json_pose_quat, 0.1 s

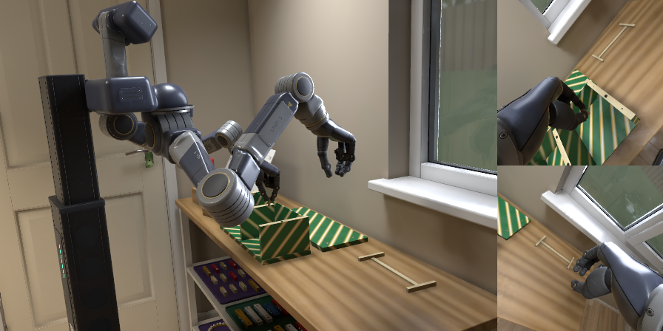R 404 -450 1093, 0 0 -100, 99 -17 0, 14, tips 15 32 125, 23 61 126, 6 61 126, -10 40 66, -22 39 60. L 436 -117 954, 0 0 -100, -87 50 0, 0, tips 15 -39 124, 16 -57 125, 7 -45 63, -10 -43 56, -22 -42 51. Base. Camera -341 -1223 1330, 53 83 -20, 83 -55 -6
{"right": {"position": [0.404, -0.450, 1.093], "rotation": [0.002, -0.765, -0.644, -0.001], "gripper": 0.014, "thumb": [0.015, 0.032, 0.125], "index": [0.023, 0.061, 0.126], "middle": [0.006, 0.061, 0.126], "ring": [-0.010, 0.040, 0.066], "little": [-0.022, 0.039, 0.060]}, "left": {"position": [0.436, -0.117, 0.954], "rotation": [0.001, 0.502, -0.865, -0.001], "gripper": 0.000, "thumb": [0.015, -0.039, 0.124], "index": [0.016, -0.057, 0.125], "middle": [0.007, -0.045, 0.063], "ring": [-0.010, -0.043, 0.056], "little": [-0.022, -0.042, 0.051]}, "base": [0.000, 0.000, 0.000]}

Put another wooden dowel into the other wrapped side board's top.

{"right": {"rotation": [0.002, -0.765, -0.644, -0.002], "gripper": 0.015, "middle": [0.006, 0.062, 0.126], "little": [-0.021, 0.039, 0.059]}, "left": {"position": [0.435, -0.154, 0.938], "rotation": [0.000, 0.500, -0.866, 0.001], "thumb": [0.017, -0.049, 0.121], "index": [0.018, -0.047, 0.122], "ring": [-0.010, -0.042, 0.056], "little": [-0.021, -0.042, 0.051]}}
